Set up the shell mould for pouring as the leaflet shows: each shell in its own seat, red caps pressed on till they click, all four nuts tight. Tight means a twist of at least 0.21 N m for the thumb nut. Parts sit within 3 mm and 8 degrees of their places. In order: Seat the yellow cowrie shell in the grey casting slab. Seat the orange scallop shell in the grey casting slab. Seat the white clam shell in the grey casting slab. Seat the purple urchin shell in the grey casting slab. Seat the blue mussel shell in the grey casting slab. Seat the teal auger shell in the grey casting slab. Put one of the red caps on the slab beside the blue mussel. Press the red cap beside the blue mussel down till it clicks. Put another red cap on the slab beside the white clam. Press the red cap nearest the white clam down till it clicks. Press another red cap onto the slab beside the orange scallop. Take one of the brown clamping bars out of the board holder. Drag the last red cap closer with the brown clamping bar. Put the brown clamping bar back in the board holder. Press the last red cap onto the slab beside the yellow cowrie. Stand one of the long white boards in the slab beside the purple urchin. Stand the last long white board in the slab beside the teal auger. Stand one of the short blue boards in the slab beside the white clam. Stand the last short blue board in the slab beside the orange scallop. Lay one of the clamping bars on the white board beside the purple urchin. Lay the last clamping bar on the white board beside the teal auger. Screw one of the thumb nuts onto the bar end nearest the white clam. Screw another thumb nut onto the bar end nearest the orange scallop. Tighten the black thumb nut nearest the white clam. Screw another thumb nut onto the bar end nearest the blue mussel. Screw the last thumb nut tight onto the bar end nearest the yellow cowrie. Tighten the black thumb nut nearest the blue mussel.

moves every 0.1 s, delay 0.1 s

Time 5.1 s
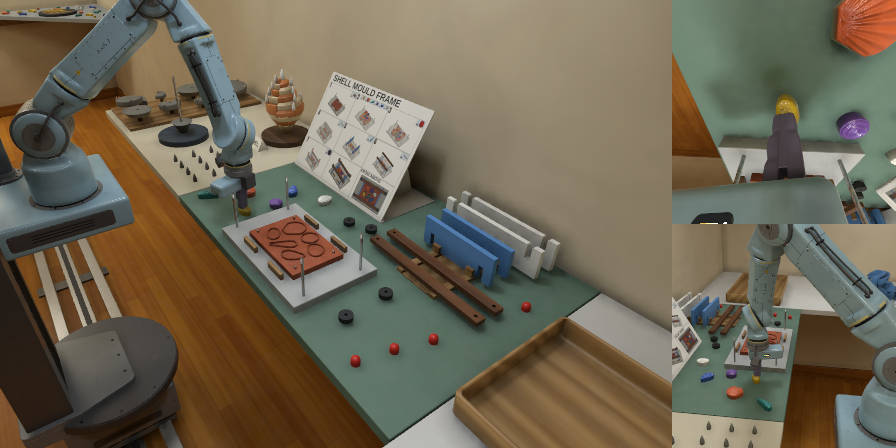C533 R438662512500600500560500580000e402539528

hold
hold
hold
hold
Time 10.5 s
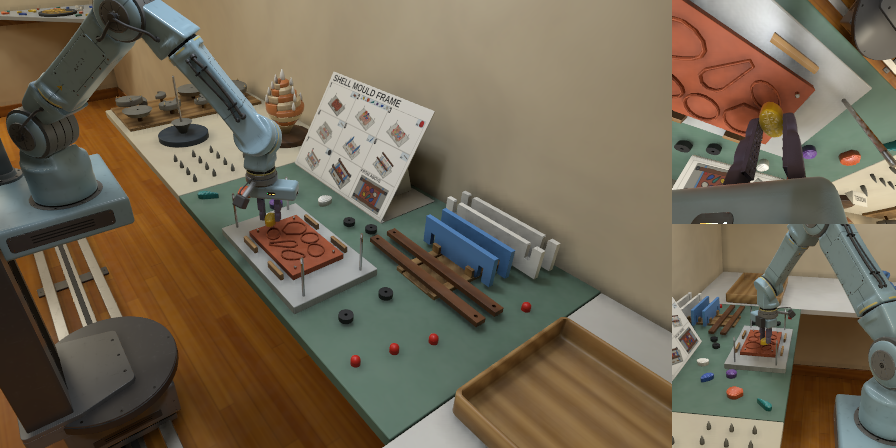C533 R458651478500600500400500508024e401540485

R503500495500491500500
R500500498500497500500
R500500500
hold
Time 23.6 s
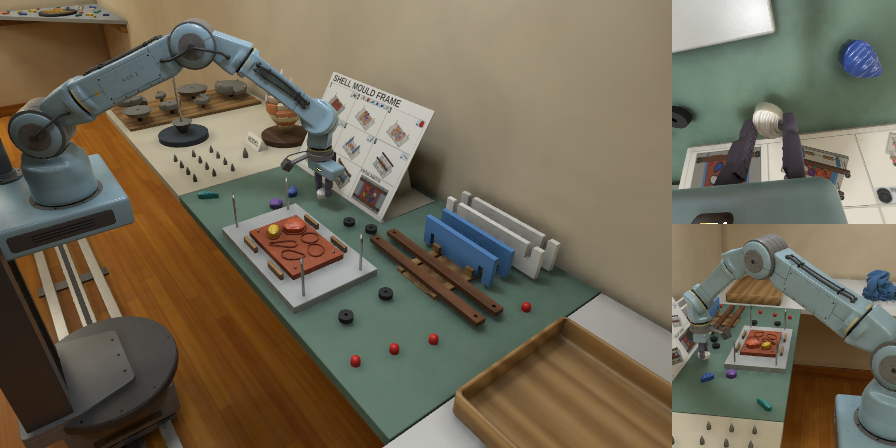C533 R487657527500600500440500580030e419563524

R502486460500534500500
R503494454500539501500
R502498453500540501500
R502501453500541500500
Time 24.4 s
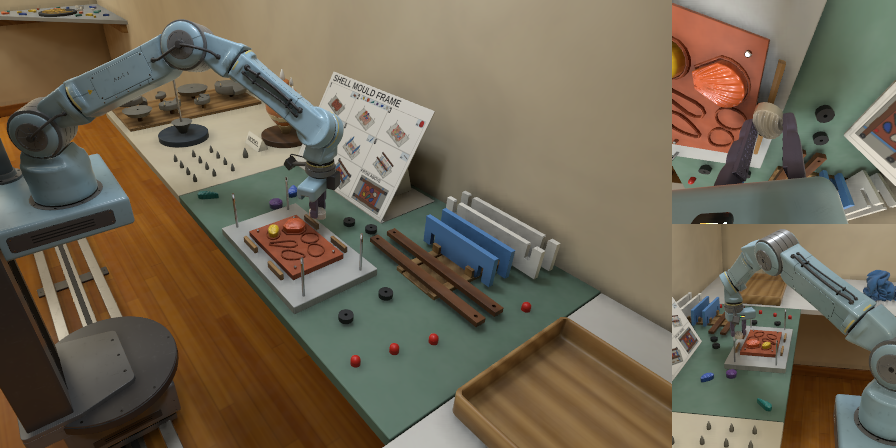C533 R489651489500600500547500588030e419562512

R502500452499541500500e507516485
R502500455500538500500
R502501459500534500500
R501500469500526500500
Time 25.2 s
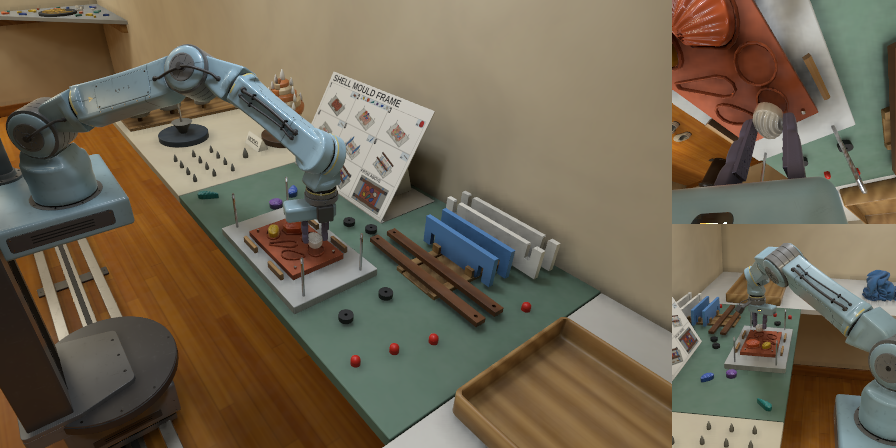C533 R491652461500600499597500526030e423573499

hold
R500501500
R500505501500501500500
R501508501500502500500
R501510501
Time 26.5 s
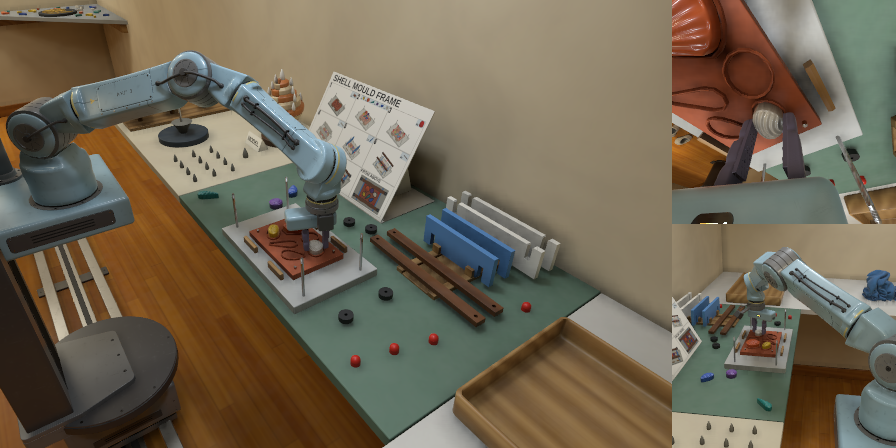C533 R491657462501600500597500524030e425576499

hold
R500499500
R500492500
R500482502
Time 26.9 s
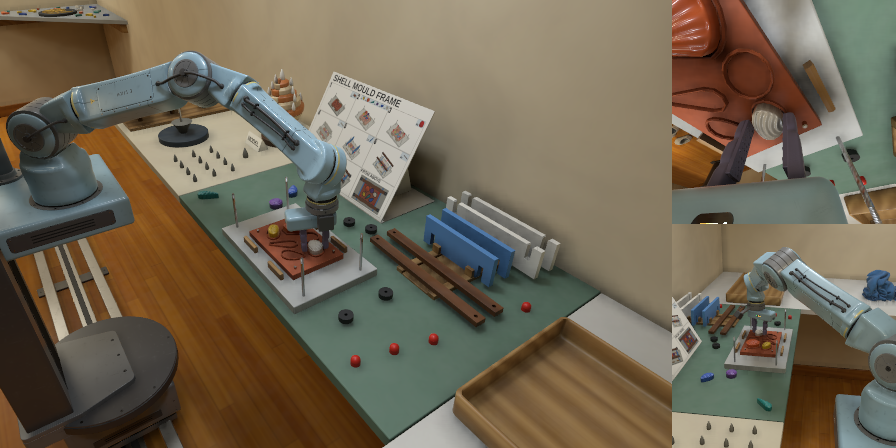C533 R491657462501600500597500524035e425576499

R496469510500498500500
R491460521500496500500
R484460535500494500500
R478468547500492501503
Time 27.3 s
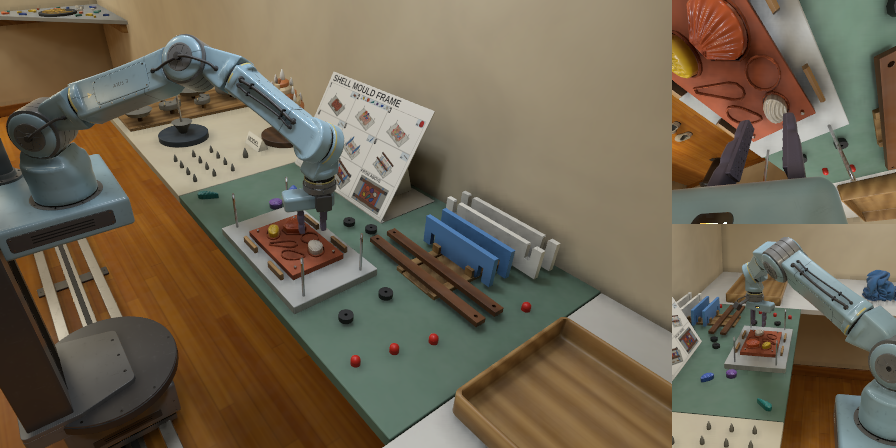C533 R489645466501600500596499527035e421566504

R475481555500491501500
R474492557500491501500
R474498558500490501500
R474500558500490501504e478479537
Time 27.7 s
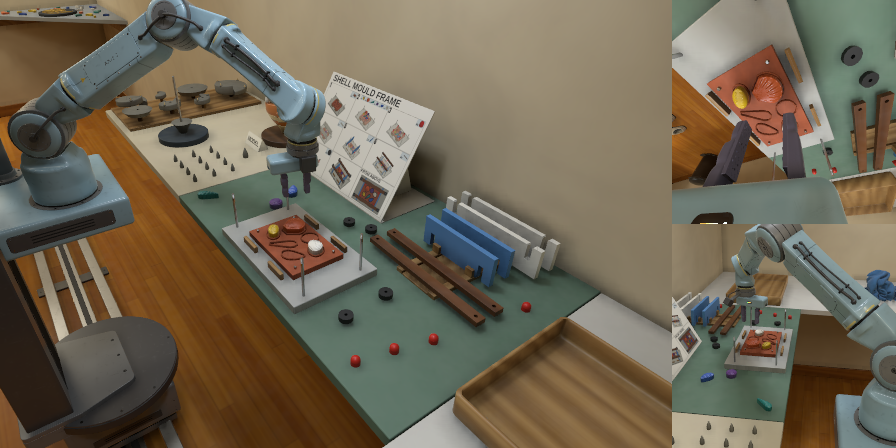C533 R479636488500600500592500539038e412550519

R474500557500490500500e478482535
R475501555501491500500
R478507547501492501500
R483515538500493501500
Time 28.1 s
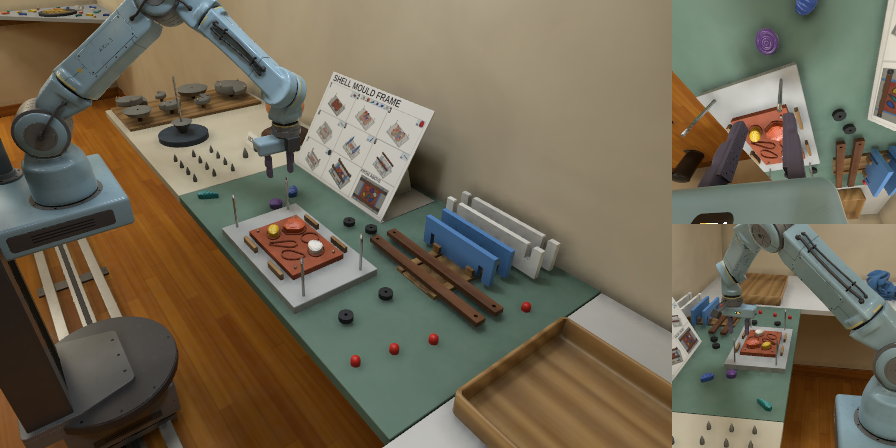C533 R468636513501600500586499552042e401541534

R490525524
R495531510500498500500
R499527502
R500518501
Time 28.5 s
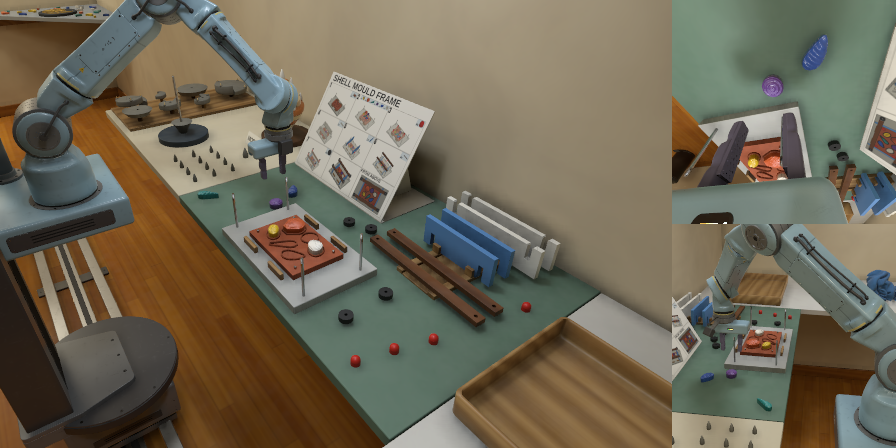C533 R463646524500600500582500558042e401543540

R500508500
hold
hold
hold
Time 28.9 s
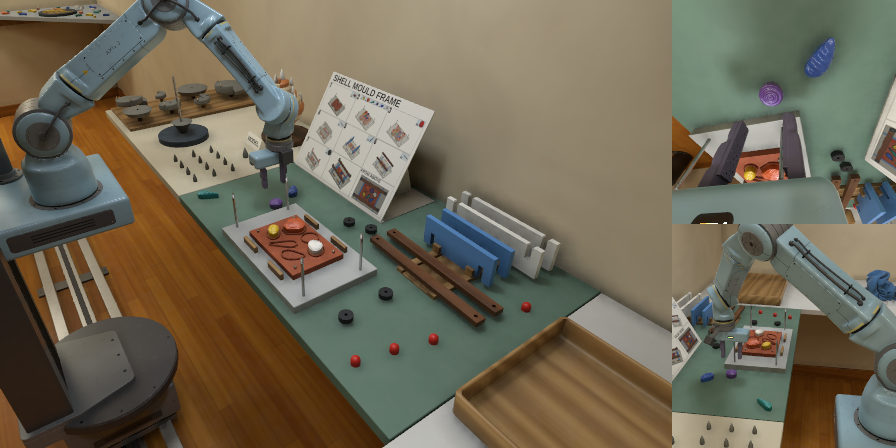C533 R462650524500600500582500558042e403546540

R500511501
R500523502
R500529501
R500528500
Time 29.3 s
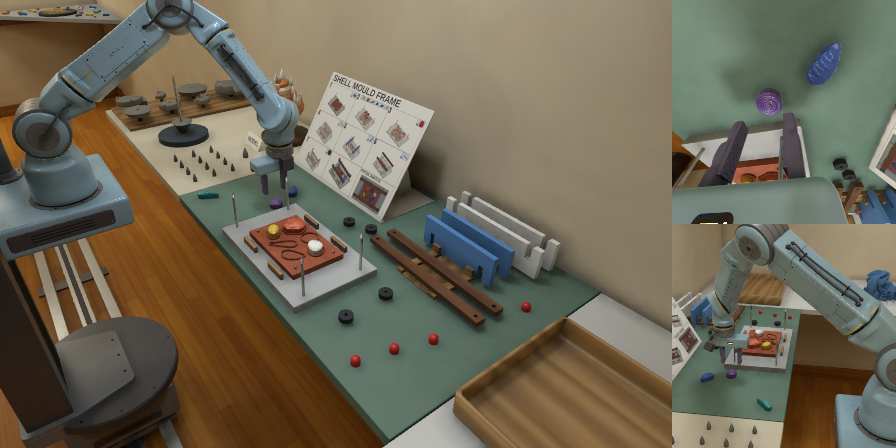C533 R462657525500600500582500558042e405548541

R500523500
R500516500
R499507500
hold
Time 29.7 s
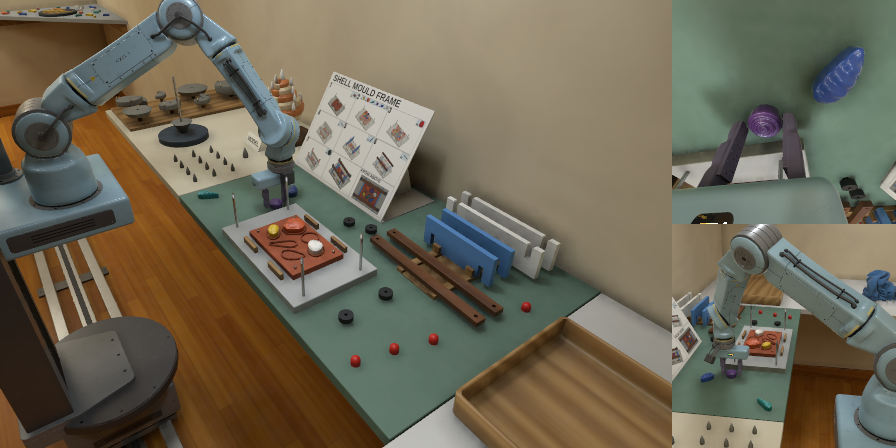C533 R462666525500600500582500558042e409554541

hold
R500500500500500500460
R500500500500500500460
R500500500500500500460
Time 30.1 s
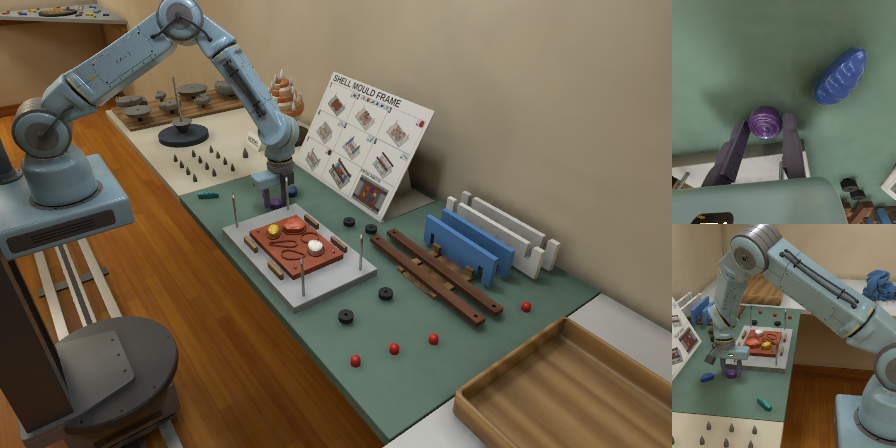C533 R462666525500600500582500558036e409554541

hold
hold
hold
R501493500
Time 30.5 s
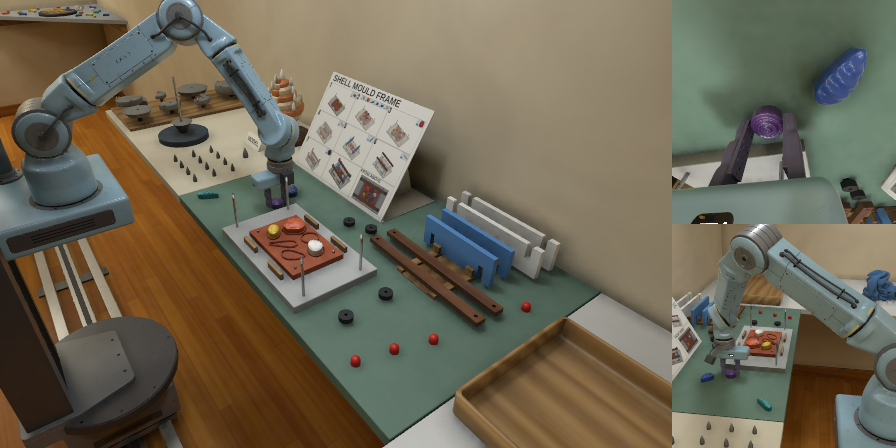C533 R462666525500600500582500558034e409554541

R501483500
R500470500
R500461499
R501455496500499500500
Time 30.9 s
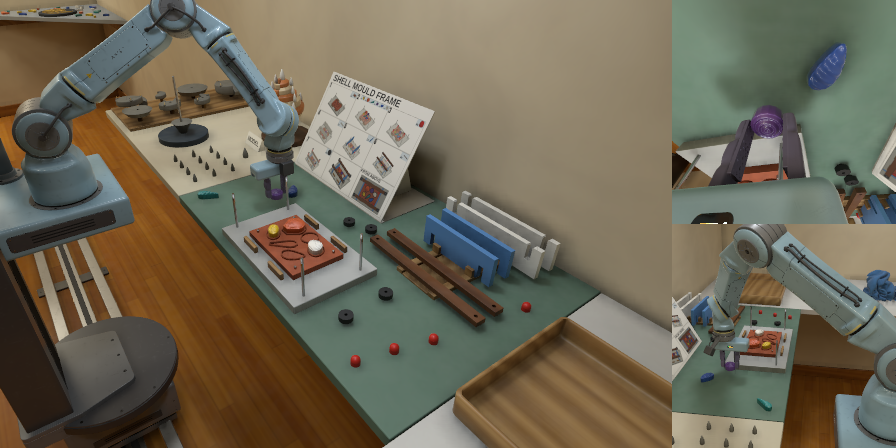C533 R462656525500600500582500558034e406550541

R504454491500497500500
R511455478500493500500
R517458464500489500500
R521473454500486500500
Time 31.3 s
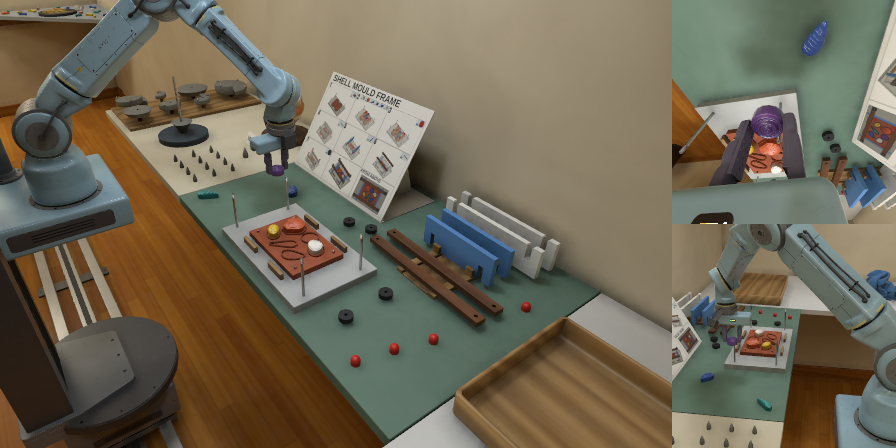C533 R466636518500600500577500564034e400540537

R524491448500484500500
R526515447500484500500
R525532446500484499500
R524540448500484499500
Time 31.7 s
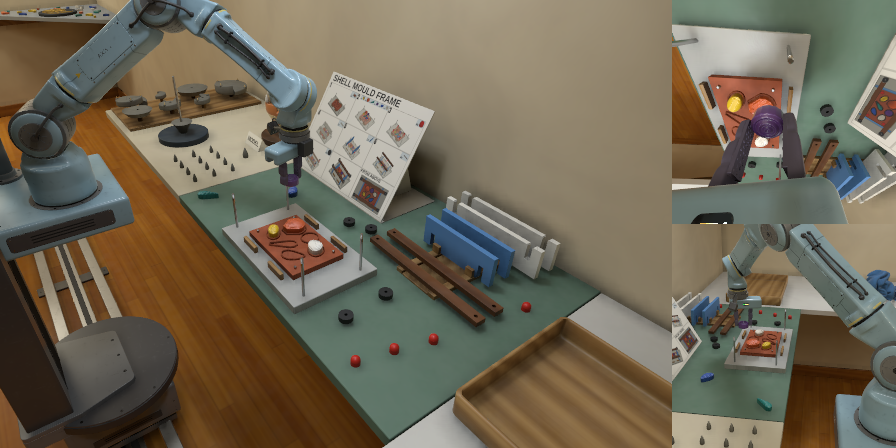C533 R476636496499600500560501580034e407543521

R522537453500485499500
R516528466500489499500
R510518479499494499500
R505508491499497499500
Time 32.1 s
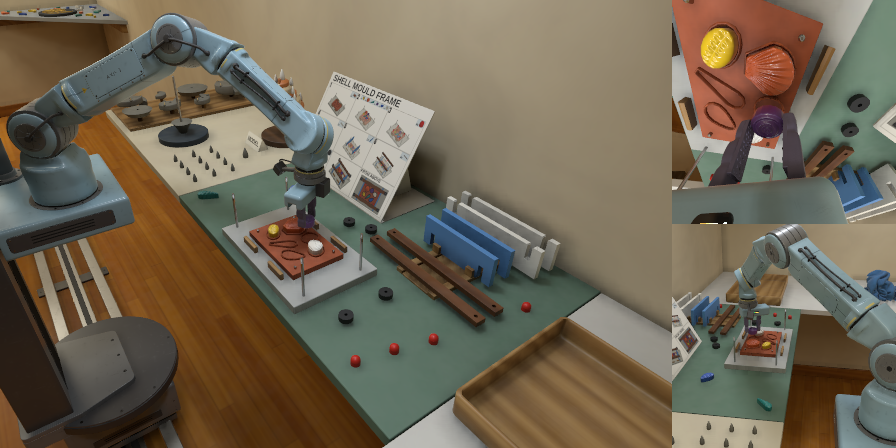C533 R484650478500600500543500590034e417558505

hold
hold
hold
R500505500
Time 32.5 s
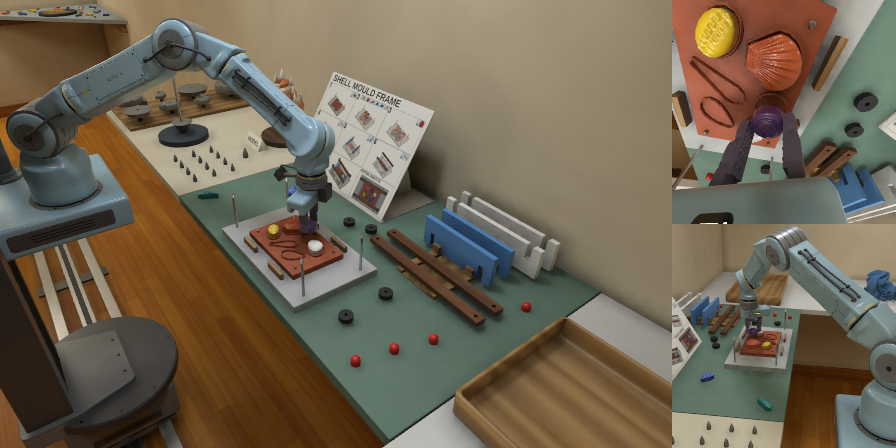C533 R485651476500600499541501591034e418560504

R501510499501500500500
R501512499
R500511500
R500508500
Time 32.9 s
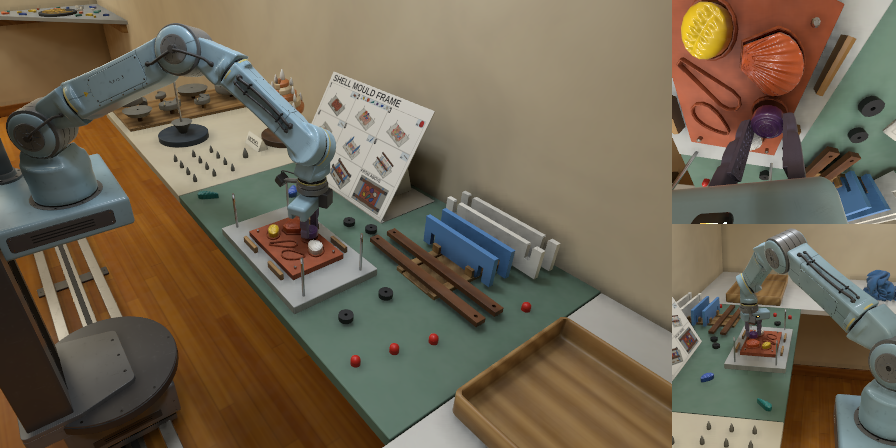C533 R485655476500600500541500591034e419562503

R500505500
R500503500
R500502500
hold
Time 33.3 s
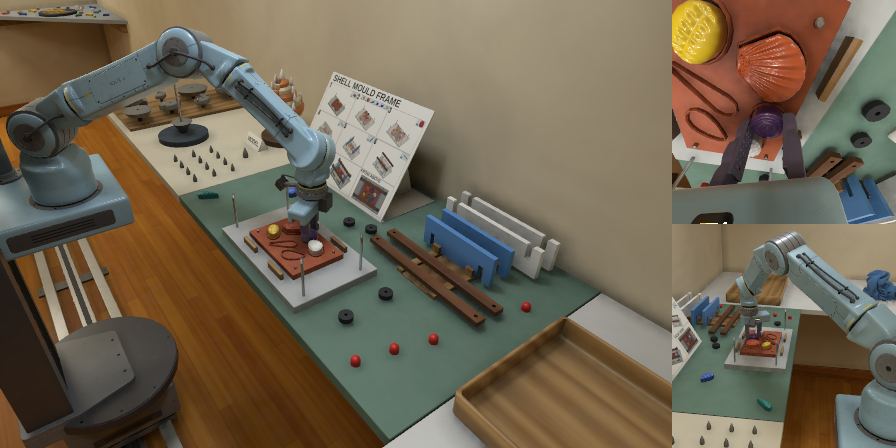C533 R485657476500600500541500591034e420564503

hold
R500500500500500500510
R500500500500500500505
hold
hold
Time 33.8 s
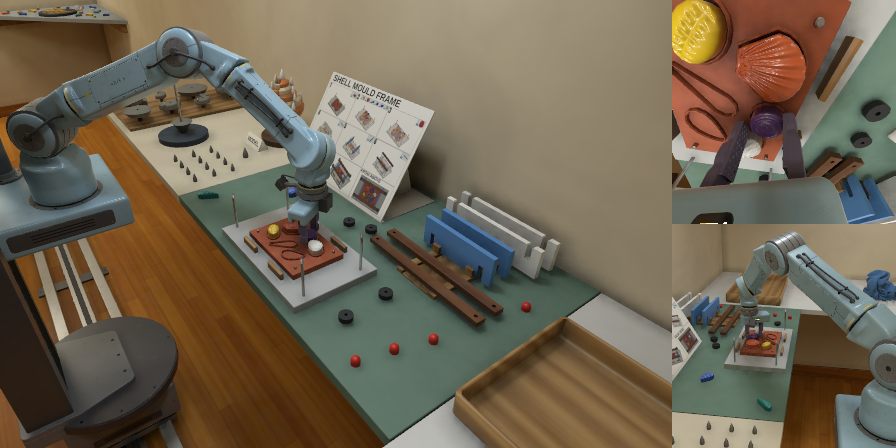C533 R485657476500600500541500591039e420564503

R500494500
R500483500
R499480504500497500500
R497487510500491500500
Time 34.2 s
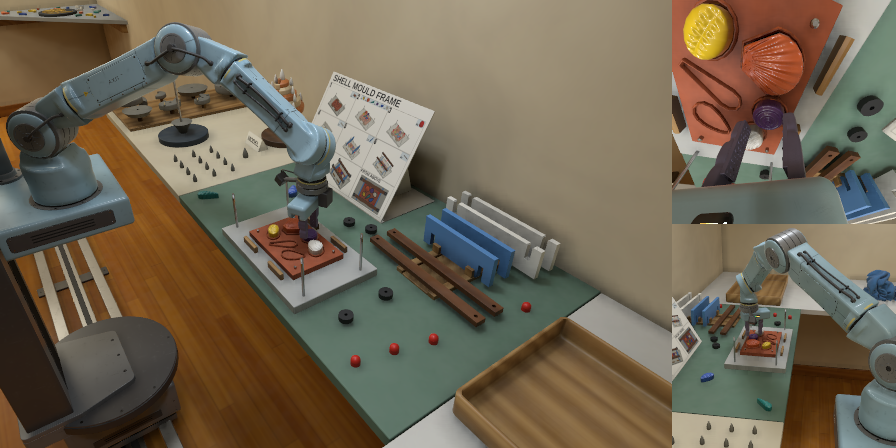C533 R485653476500600500541500591039e419562503

R494496521500482500500
R490499531500472499500
R487499539500464500497e490483515
R486499542500461500497e490484516
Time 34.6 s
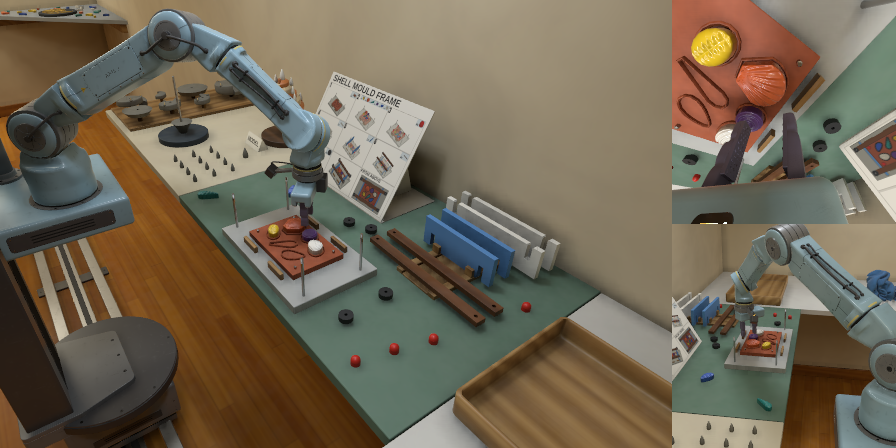C533 R482651487500600500509500600039e416556506

R486500544500460500500
R486500544500459500500
R486500544500460500500
R486499544501460500500
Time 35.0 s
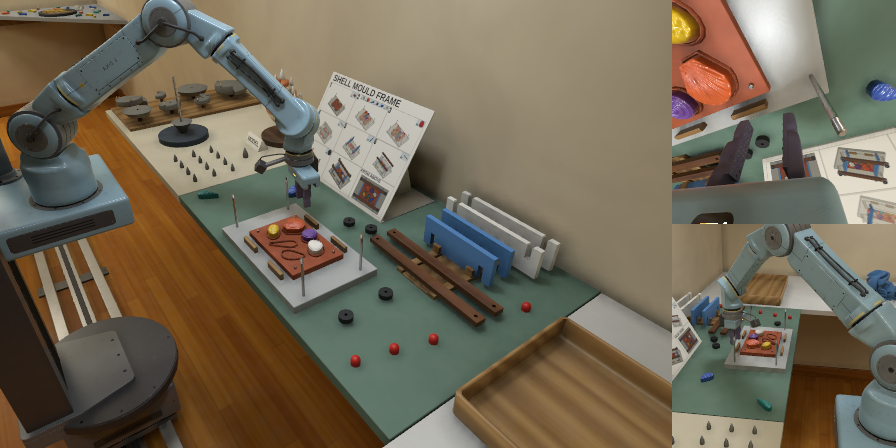C533 R476651506500600500450500586036e412549512

R486499543501460499496
R486500543500459499500
R486500542500461500500
R488500539500464500500
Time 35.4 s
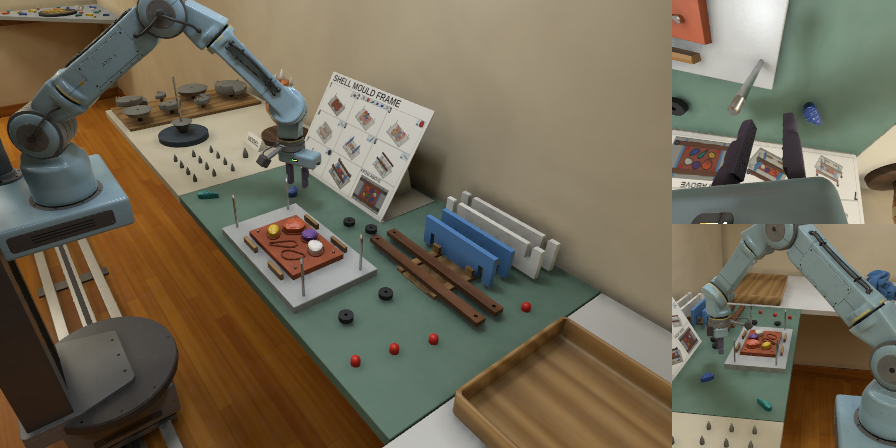C533 R469651525500600500409500542032e408545517

R490499533500470500500
R492500524500479500500
R496500511500489500500
R499500504
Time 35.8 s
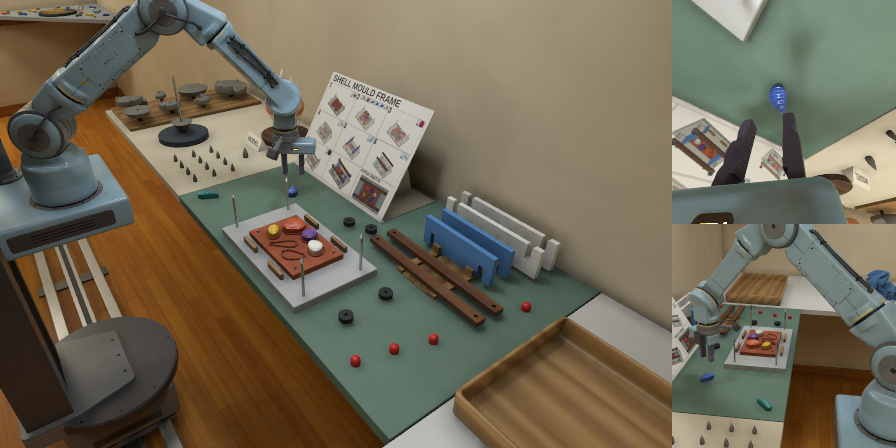C533 R465651537500600500400500503032e407544520

hold
hold
hold
R498511499501504500500
R497523498501507500500
